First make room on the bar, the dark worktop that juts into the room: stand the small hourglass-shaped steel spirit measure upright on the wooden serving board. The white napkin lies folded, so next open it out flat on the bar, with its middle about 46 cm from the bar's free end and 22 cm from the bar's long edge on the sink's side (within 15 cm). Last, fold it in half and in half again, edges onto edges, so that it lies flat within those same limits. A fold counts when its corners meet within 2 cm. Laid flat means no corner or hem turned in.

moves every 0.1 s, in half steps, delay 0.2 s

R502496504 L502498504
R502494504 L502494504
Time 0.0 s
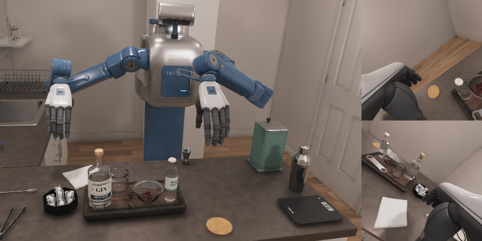C520 R381643589500600501523501403136t521485675i530648677m506649678r482650673l460647646e330636705 L533619542500600500476500597136t521515675i530351677m506351678r482350673l460353646e606602638

R500488503e498486496 L502488504e494492498
R502480501e498476496 L500478503e494482498
R503470503e498468496 L500470503e494472498
R502464504e498462496 L502464504e494466498
R502454504e497456495 L503456503e494460498
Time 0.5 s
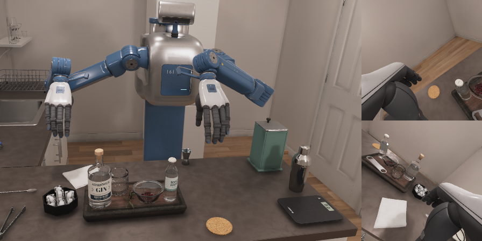C520 R381641589500600501523501403136t521485675i530648677m506649678r482650673l460647646e330634705 L532616541500600500477500597136t521515675i530351677m506351678r482350673l460353646e606600638

R502448504e496452492 L503448503e493456496
R500446503e498450490 L502446504e493454496
R500450503e498450493 L502450504e493456496
R503454503e498452496 L502456504e494458498
R503454503e497450495 L502456504e494456498
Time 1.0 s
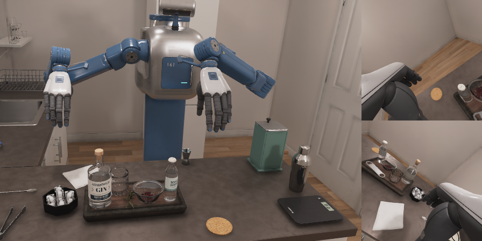C520 R381628589500600501523501403136t521485675i530648677m506649678r482650673l460647646e330623705 L532603542500600500476500597136t521515675i530351677m506351678r482350673l460353646e606589638

R503456503e498452496 L503456503e494458498
R502456504e498452496 L503456503e494458498
R502454504e498454496 L500456503e493458496
R502454504e498454496 L500456503e493458496
R502454504e498452496 L502454504e494458498
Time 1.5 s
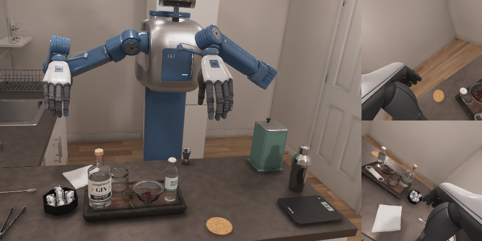C520 R381617589500600501523501403136t521485675i530648677m506649678r482650673l460647646e330611705 L533592541500600500476500597136t521515675i530351677m506351678r482350673l460353646e606578638

R502454504e497450495 L502452504e494456498
R502454504e498454493 L502454504e494458498
R503458503e499456494 L502458504e494460498
R502456501e498452496 L502458504e494458498
R500454503e497450495 L503454503e494456498
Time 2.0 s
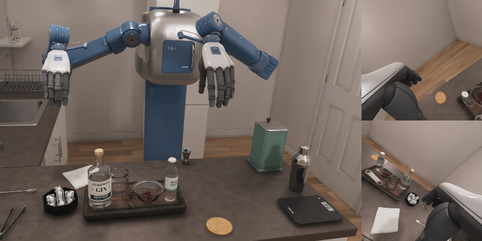C520 R381605590500600501523501403136t521485675i530648677m506649678r482650673l460647646e330600705 L532580542500600500476500597136t521515675i530351677m506351678r482350673l460353646e606566638

R502454504e497454495 L503456503e494460498
R502460504e498456496 L502460504e494462498
R502458504e498454496 L502460504e494462498
R502458504e498454496 L502456504e494460498
R502456504e499454494 L502456504e493460496
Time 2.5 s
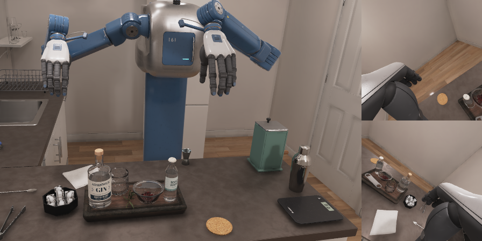C520 R381594589500600501523501403136t521485675i530648677m506649678r482650673l460647646e330589705 L532570541500600500477500597136t521515675i530351677m506351678r482350673l460353646e606555638

R502454504e498452493 L502454504e493458496
R503456503e498454493 L502458504e494460498
R503458503e497454495 L502458504e494460498
R502456504e497454495 L502458504e493460496
R502458504e498456496 L502458504e493460496
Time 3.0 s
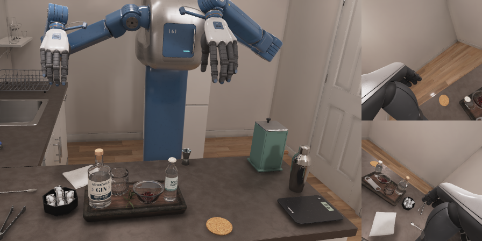C520 R381583589500600501523501403136t521485675i530648677m506649678r482650673l460647646e330578705 L532559541500600500477500597136t521515675i530351677m506351678r482350673l460353646e606544638

R502462504e500458497 L502462504e494462498
R502470504e500460500 L502470504e496466499
R502478504e498468499 L503478503e496476499
R502486504e498482496 L503486503
hold
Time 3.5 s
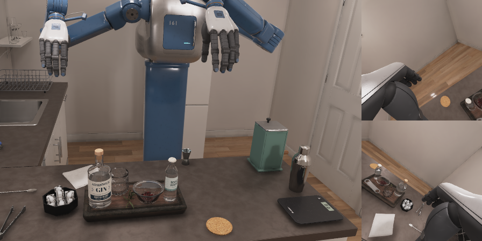C520 R381574589500600501523501403136t521485675i530648677m506649678r482650673l460647646e330568705 L532550541500600500477500597136t521515675i530351677m506351678r482350673l460353646e606534638

L502496504
R503496503
hold
hold
hold
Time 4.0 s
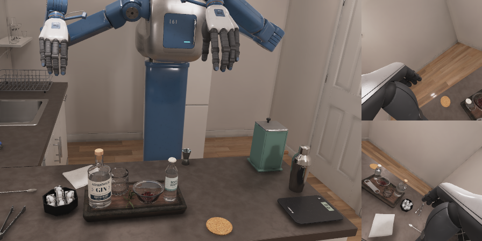C520 R381574589500600501523501403136t521485675i530648677m506649678r482650673l460647646e330566705 L532549541500600500476500597136t521515675i530351677m506351678r482350673l460353646e606532638

Ri501500500r500489502l500498501
Ri502500500m502500500r500447494l502472509
Ri503500500m503500500r502412457l508428497
Rr504426428l510413459
Rr502464437l506443434
Rr501495464l502481447
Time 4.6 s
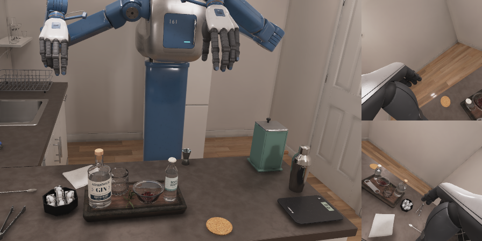C520 R381573589500600501523501403136t521484675i533648677m508649678r484562632l468573641e330566705 L532549541500600500476500597136t521515675i530351677m506351678r482350673l460353646e606532638

Ri501500500r501500488l500500476
Rr500501495l501500497
R515504504t500503501i500494501m500497500r500500497l501501496
R537514505500498500500t500507502i500490501m500493500r500500498
R565526507498496499500t500510501i500488500m500490500
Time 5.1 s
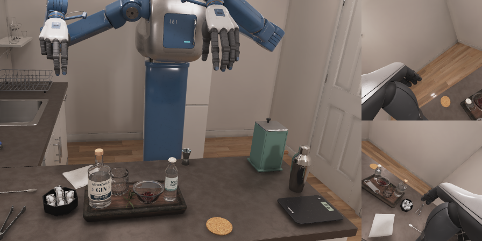C520 R382574589500600501523501403136t521484675i534648677m509649678r486557596l469554588e330566705 L532549541500600500476500597136t521515675i530351677m506351678r482350673l460353646e606532638

R587534507500496497500t500511501i500490500m500489500
R597540508500496497500t500510500i500490500m500489500
R603542507501494496500t500510500i500490500m501489500e492476465
R603544507499494494500t500510500i500489500m501489500e493474461
R602544509499496494500t500510500i500490500m500489500
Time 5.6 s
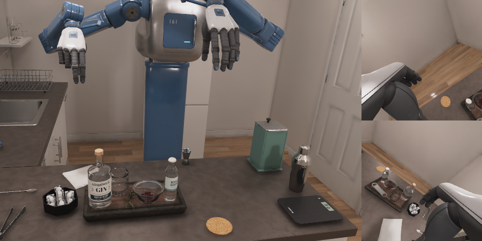C520 R401583590501600501526501404111t522499677i533630678m508634678r486557594l470556585e329564702 L533549541500600500476500597136t521515675i530351677m506351678r482350673l460353646e606532638

R596542509499496494500t500510500i500495500m500489500
R590536507497494495500t500509500i500495500m500495500
R587534507497494495500t500508500i500495500m500495500
R588536510499496494500t500502500m500496500e534544450
R589538508499496494500t500502500e549574453
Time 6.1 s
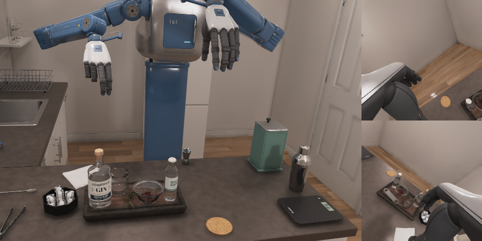C520 R426595591503600502531501405083t522515677i533618678m509619678r486557594l470556585e329557689 L532549541500600500476500597136t521515675i530351677m506351678r482350673l460353646e606532638

R595540511499494494500t500504500i500497500r500500499l500500499e561590457
R599544515499494494500t500499500i501500500r500501500
R601546519499496494500t500501500i500501500r500501500
R599548522499496494500i500501500r500500501l501500500
R596550525498494496500
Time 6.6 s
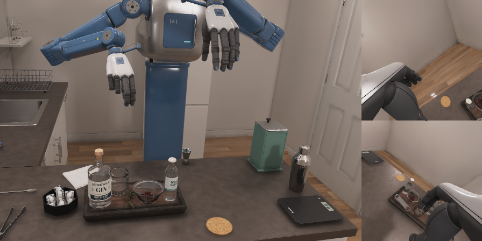C520 R450607594506600503534501406075t522518677i534614678m509615678r486557593l469556584e342574677 L532549541500600500476500597136t521515675i530351677m506351678r482350673l460353646e606532638

R594552528500494497500
R593552532501494496500
R591552534501494496500
R590554535499496494500
R588554538499496494500
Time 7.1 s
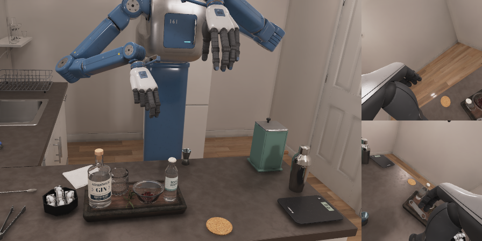C520 R476622600509599505539501408075t522518677i534614678m509615678r486557594l470556584e361595672 L533549541500600500476500597136t521515675i530351677m506351678r482350673l460353646e606532638

R585556542501494496500
R584556543501494496500
R585558544501496496500
R585558544501496496500
R582558542501494496500
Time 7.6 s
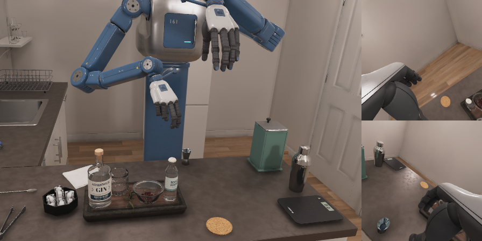C520 R499637610512599506543501410075t522518677i534614678m509615678r486557594l470556584e379609676 L532549541500600500476500597136t521515675i530351677m506351678r482350673l460353646e606532638

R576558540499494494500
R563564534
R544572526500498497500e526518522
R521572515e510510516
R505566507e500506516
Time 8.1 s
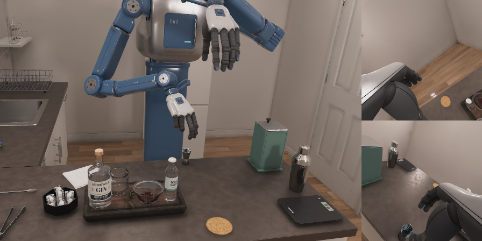C520 R519654620514599508547500412075t522518677i534614678m509615678r486557594l470556584e394619683 L533549541500600500476500597136t521515675i530351677m506351678r482350673l460353646e605532638

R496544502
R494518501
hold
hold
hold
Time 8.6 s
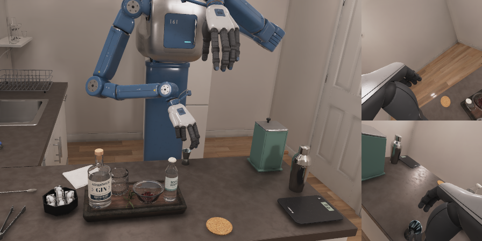C520 R520666621515599508548500412075t522518677i534614678m509615678r486557594l470556584e395621686 L533549541500600500476500597136t521515675i530351677m506351678r482350673l460353646e606532638

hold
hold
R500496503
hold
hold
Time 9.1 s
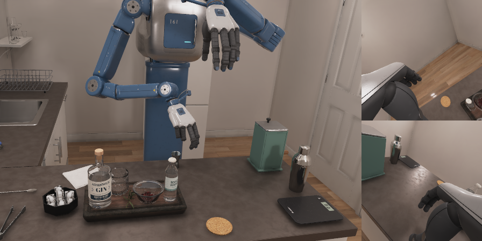C520 R520666621515599508548500412075t522518677i534614678m509615678r486557594l470556584e395621687 L533549541500600500476500597136t521515675i530351677m506351678r482350673l460353646e605532638

hold
R482500490500506500500
R462502474501512498500
R444504461501518498500
R439506458500520500500
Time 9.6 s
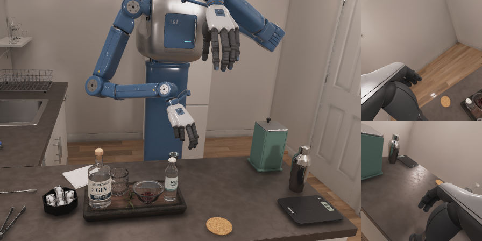C520 R518666619515599507545500411075t522518677i534614678m509615678r486557594l470556584e394621687 L533549541500600500477500597136t521515675i530351677m506351678r482350673l460353646e605532638

R447518464500516500500
R462530474500512500500
R482542488
R497546497e506502502
R503546503e509504502
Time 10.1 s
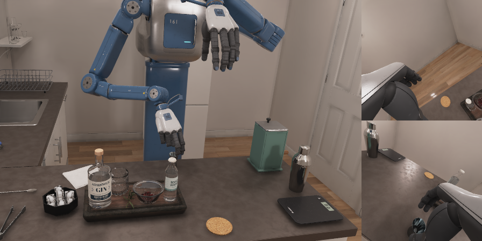C520 R505671609517598507532501405075t522518677i534614678m509615678r486557594l470556584e388619690 L532549541500600500476500597136t521515675i530351677m506351678r482350673l460353646e606532638

R502540504e510506503
R502524504e509504502
Re505502497
hold
hold
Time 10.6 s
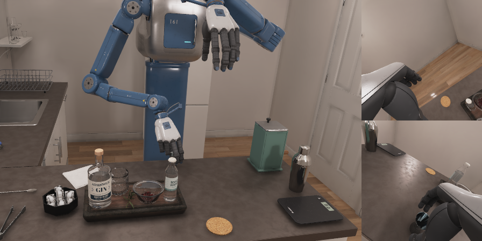C520 R505681609517598506532500405075t522518677i534614678m509615678r486557594l470556584e388620692 L533549541500600500476500597136t521515675i530351677m506351678r482350673l460353646e605532638

R497498503t500502500i500498500m500498500
R493500505t500505500i500495500m500495500
R492502504m500495500
R492502504t500504500i500495500m500495500
Rt500504500i500495500m500495500
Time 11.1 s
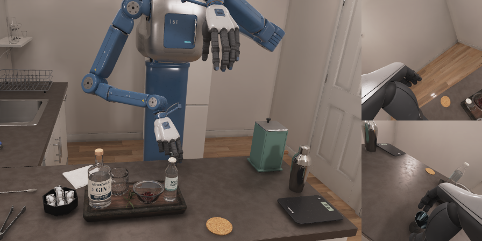C520 R504681609517598506532500405069t522521677i534611678m509612678r486557594l470556584e388620692 L533549541500600500476500597136t521515675i530351677m506351678r482350673l460353646e605532638

Rt500504500i500495500m500495500
Rt499504500i500495500m500495500
Rt499505500i500495500m500495500
Rt500505500i500495500m500495500
Rt500506500i500495500m500495500
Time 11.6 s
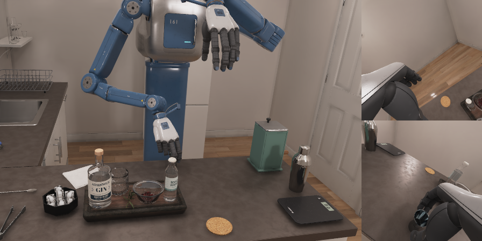C520 R503682609517598506532500405056t521527677i534604678m509604678r486557594l470556584e387619693 L533549541500600500476500597136t521515675i530351677m506351678r482350673l460353646e605532638

Rt500506499i500495500m500495500
Rt500506499i500495500m500495500
Rt500505500i500495500m500495500
Ri500495500m500495500
Rt500503500i500495500m500495500
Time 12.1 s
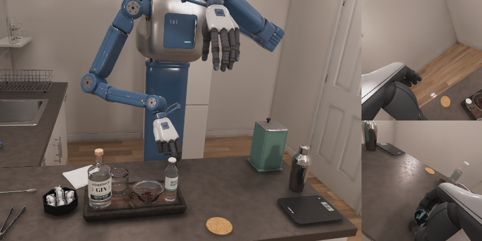C520 R503682609517598506532500405037t521536676i534595678m509595678r486557594l470556584e387619693 L533549541500600500476500597136t521515675i530351677m506351678r482350673l460353646e605532638

Rt500499500i500500499m500499500
Rt500505499i500499499m500499499r500500499
Rt501510498i499497499m500498499r500500496l500500497
Rt501514497i499495499m500495498l501500496
Rt501511497i499494499r500500496
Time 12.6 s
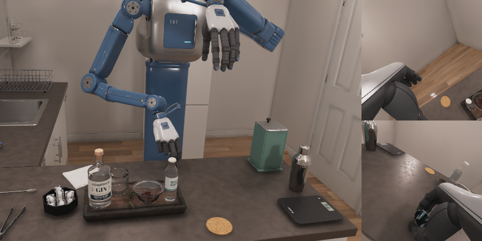C520 R503682609517598506532500405035t521537677i534593678m509593678r486557594l470556584e387619693 L533549541500600500476500597136t521515675i530351677m506351678r482350673l460353646e605532638

R500494503t501511498m500494498r500500496l501501496
R494472501r500500496
R486448499499502502500r500500496l501501497
R471428491499506502500r500501496l500501497
R457422483500510500500e472480480
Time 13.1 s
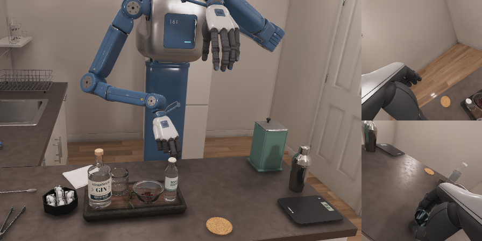C520 R502678609517598506532500405033t522539677i534593678m509593678r486557587l470557578e386619693 L533549541500600500476500597136t521515675i530351677m506351678r482350673l460353646e605532638

R439434470502518501500r499501496l500501497e470480483
R422452459502526501500e475484492
R416472454502532501500r499501497l500501497e479490503
R411480450500534503500e483492504
R411486450500534503500r500502498l500501499e487494503
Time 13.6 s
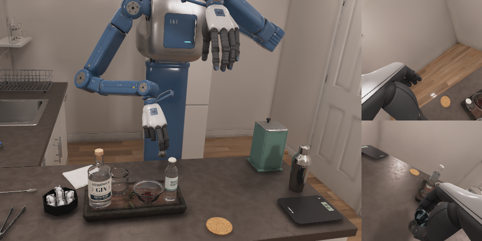C520 R484662600518598502513500401033t522539677i534593678m509593678r486558581l470558574e377614692 L532549541500600500476500597136t521515675i530351677m506351678r482350673l460353646e606532638

R413488449499534502500e492494501
R412490446499534502500e493494496
R411490445500532503500r499502499
R412490443500530503500
R415492443499528502500
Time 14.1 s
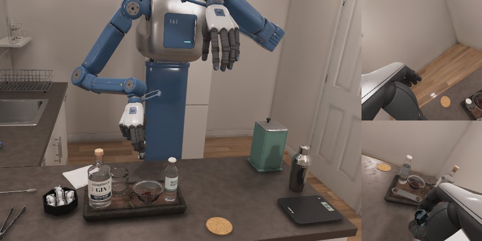C520 R463659587518598498485500401033t522539677i534593678m509593678r486559580l469559573e373612694 L532549541500600500476500597136t521515675i530351677m506351678r482350673l460353646e606532638

R416492441499524502500e495492478
R416492441500524503500e494490472
R417490440497522503500e497492472
R419492441497522503500e500492472
R418492443499522502500
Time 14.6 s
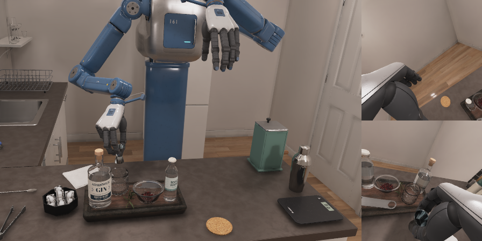C520 R440658570517598494463501407033t522539677i534593678m509593678r485561579l469559572e370610691 L532549541500600500476500597136t521515675i530351677m506351678r482350673l460353646e606532638

R419490441499522502500
R428494436499522502500
R444500433499520502500
R481508432499516502500
R518516437497510503500e556510435
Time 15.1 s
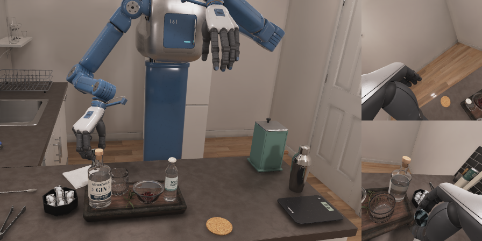C520 R419656553515598491445501416033t522539677i534593678m509593678r485561579l469559572e370608684 L532549541500600500476500597136t521515675i530351677m506351678r482350673l460353646e606532638

R547522446e562512440
R556524458497502503500e562514450
R549528473
R535532482
R522534492
